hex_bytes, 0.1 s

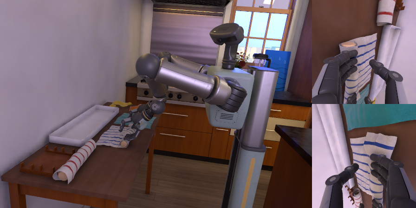R -107 478 1279, -68 72 11, 72 69 -10, 29, tips 0 -22 145, 23 24 147, 0 24 148, -23 25 147. L -128 477 1109, -70 71 11, -70 -71 10, 29, tips 0 22 145, 23 -24 147, 0 -24 147, -23 -24 147. Base. Camera 545, 2 27 96, 100 -8 0

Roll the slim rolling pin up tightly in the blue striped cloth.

7FC7F57EA7697FD8028DD8007CF7FF8008197F98008437EE8008457F47FC80A7EE8937FE7FD99580082B8008007BE7F58007EB7FC8007E5801800800800
